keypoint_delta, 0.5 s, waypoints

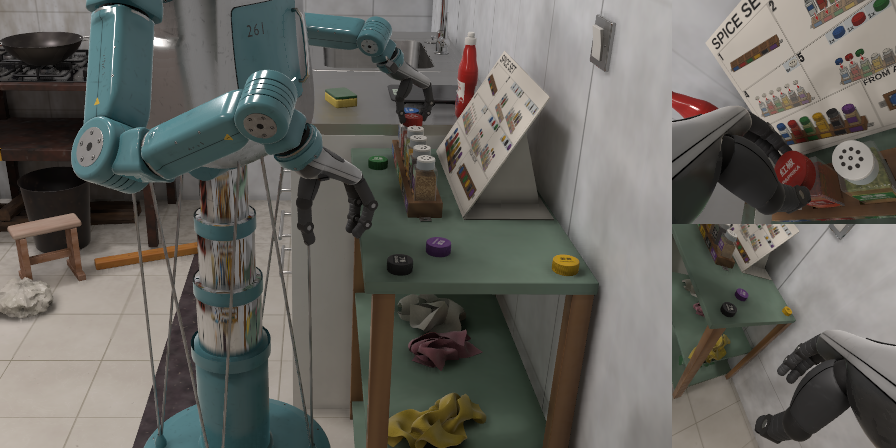R 1 467 1005, 0 100 0, 86 0 51, 54, tips 15 12 124, 21 81 126, 4 81 125. L 193 551 1840, 1 100 0, -90 1 -44, 40, tips 16 -17 124, 20 -72 125, 4 -71 125. Base. Camera 680, 1 41 91, 100 -1 0

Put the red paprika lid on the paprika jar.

R500500501504500502496500497t500501500i500500500m500500500 L500503497508500543485501458t501483497i500512498m501506498 B500500499
